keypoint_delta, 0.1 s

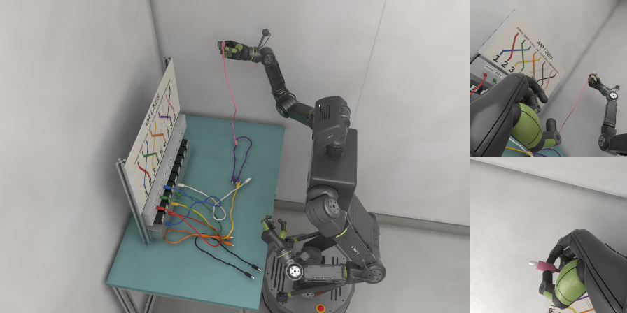R -76 1128 1533, -62 -44 -64, -75 10 66, 3, tips 17 33 107, 19 56 108, 7 45 63, -10 44 56, -22 42 51. L 132 1497 938, 10 -9 99, 87 49 -5, 17, tips 17 -25 106, 17 -69 108, 6 -44 75, -10 -40 66, -21 -39 59. Base. Camera 1746, -1 77 64, 100 2 0

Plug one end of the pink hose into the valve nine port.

R494499502495498506502497500t500507496i503486491m500500500r500500499l500500500 L500500500504502500496498500t500500500i500500500m500500500l500500499
